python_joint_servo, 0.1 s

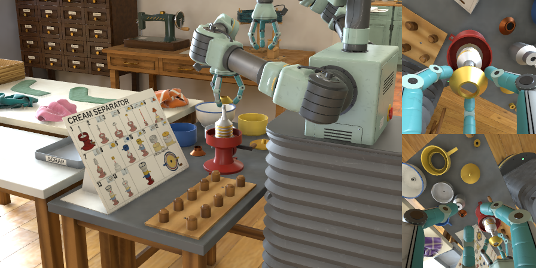R joints 131 60 -103 90 -129 147 34, 437 -411 382, 0 0 -100, -47 88 0, 39, tips 0 -28 146, 24 14 146, -24 14 146. L joints 104 -11 -91 69 -113 112 15, 467 -150 231, 0 1 -100, 88 -47 0, 55, tips 0 35 147, 31 -18 146, -32 -17 146. Torso joints 275. Base. Camera -263 1374 675, 45 -84 -32, -88 -47 0
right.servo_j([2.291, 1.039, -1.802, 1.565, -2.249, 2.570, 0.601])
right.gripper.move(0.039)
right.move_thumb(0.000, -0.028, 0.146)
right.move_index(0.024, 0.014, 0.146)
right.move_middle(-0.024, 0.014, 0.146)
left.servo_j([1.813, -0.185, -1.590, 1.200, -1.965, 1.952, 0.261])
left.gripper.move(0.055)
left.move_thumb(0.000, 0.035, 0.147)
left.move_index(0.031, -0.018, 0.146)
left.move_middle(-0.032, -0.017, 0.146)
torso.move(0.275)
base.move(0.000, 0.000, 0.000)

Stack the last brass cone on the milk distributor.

right.gripper.move(0.040)
right.move_index(0.025, 0.014, 0.146)
left.servo_j([1.748, -0.185, -1.610, 1.225, -1.996, 1.897, 0.307])
left.gripper.move(0.040)
left.move_thumb(0.000, 0.032, 0.146)
left.move_index(0.029, -0.017, 0.147)
left.move_middle(-0.030, -0.016, 0.146)
